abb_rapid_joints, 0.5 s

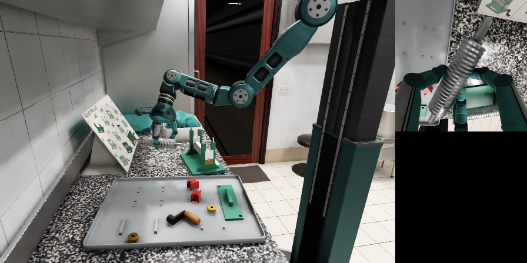R joints 24 31 76 37 -95 97, 567 -148 1002, 11 -10 -99, -44 -89 5, 38, tips 0 -34 156, 21 12 154, -20 12 154. Torso joints 832. Base. Camera 590 752 1358, -17 -93 -33, -98 18 1
MoveAbsJ [23.5,31.2,75.6,37.1,-95.3,97.1], vmax, fine, tool0;
g_MoveTo 37.6;
Set_thumb [0.0,-34.3,156.5];
Set_index [20.7,12.0,153.5];
Set_middle [-20.0,11.5,153.5];
Set_torso [832.3];
Set_base [0.0,0.0,0.0];

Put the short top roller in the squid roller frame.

MoveAbsJ [32.2,22.5,94.6,33.6,-96.9,112.4], vmax, fine, tool0;
g_MoveTo 22.6;
Set_thumb [0.0,-10.8,149.2];
Set_index [9.2,5.3,148.6];
Set_middle [-14.1,7.6,151.0];
Set_base [0.1,0.0,0.0];
